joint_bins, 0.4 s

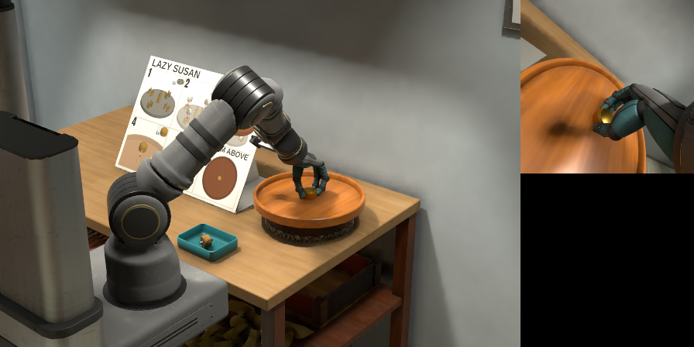R joints 38 43 54 104 91 -39 -97, 571 25 75, 0 0 -100, 97 -26 0, 24, tips 13 22 104, 20 58 105, 5 59 105. Torso joints 480. Base. Camera -805 -1039 917, 68 60 -42, 65 -76 -1

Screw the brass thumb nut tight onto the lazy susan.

128 128 128 128 128 128 128 97 126 113 132 129 137 130 128 137 130 128 128 128 128
